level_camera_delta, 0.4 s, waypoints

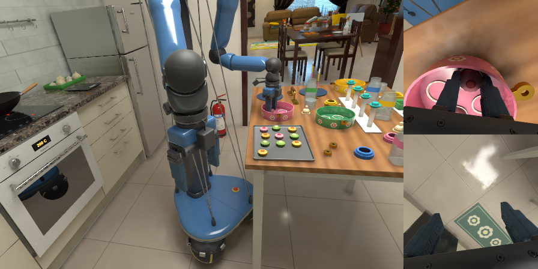R -40 318 412, 0 100 0, 68 0 73, 94. L 312 497 1117, 0 100 0, 72 0 69, 35. Base. Camera 519, -5 48 88, 99 10 0

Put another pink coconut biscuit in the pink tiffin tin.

R500500500 L500496500500500500508 B500500500
